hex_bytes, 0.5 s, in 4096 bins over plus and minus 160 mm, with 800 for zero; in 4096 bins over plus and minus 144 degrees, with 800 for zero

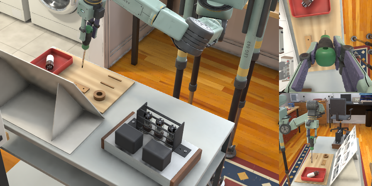R -149 839 1292, -17 98 13, 63 1 78, 31. Base. Camera 1037, 3 65 76, 100 -4 0

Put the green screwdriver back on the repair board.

8FA8B88C781381E7B1D69800800800
